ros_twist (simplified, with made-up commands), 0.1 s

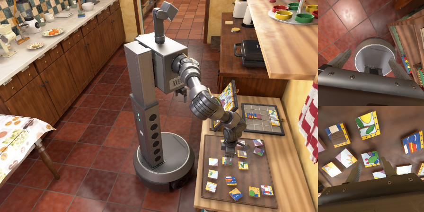R 56 -636 770, 1 0 -100, -73 -69 0, 56. L 294 116 643, 0 0 -100, 0 -100 0, 110. Base. Camera -652 -1136 1826, 39 68 -63, 83 -55 -7

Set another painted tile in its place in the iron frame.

right_twist: {linear: {x: -0.004, y: 0.001, z: -0.032}, angular: {x: 0.03, y: 0.03, z: 0.00}}
right_gripper: {position: 0.056}
left_twist: {linear: {x: 0.000, y: 0.000, z: 0.000}, angular: {x: 0.00, y: 0.00, z: 0.00}}
left_gripper: {position: 0.110}
cmd_vel: {linear: {x: 0.000, y: 0.000}, angular: {z: 0.00}}
